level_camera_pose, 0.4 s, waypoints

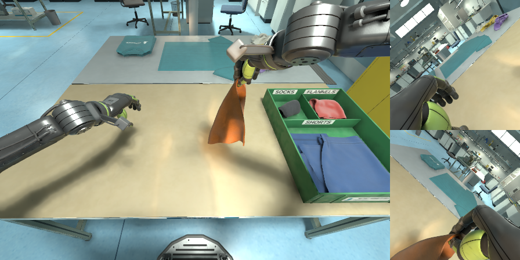R 126 267 394, -4 98 19, -19 -20 96, 0, tips 16 48 121, 20 58 126, 4 54 124, -13 50 122, -27 53 109. L -222 421 419, 8 94 33, -24 34 -91, 50, tips 15 -15 125, 21 -79 125, 4 -80 126, -13 -80 121, -27 -82 109. Base. Head 0 50. Camera 1439, 0 77 64, 100 0 0
R532567348496598519481480596000t500500500i500500500m500500500r500500500l500500500 L444605355508594533476534409050t500500500i500500500m500500500r500500500l500500500 B500500500 E500500

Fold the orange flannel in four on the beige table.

Rt504526485i500477490m501492496 L444605355508594533476533409050
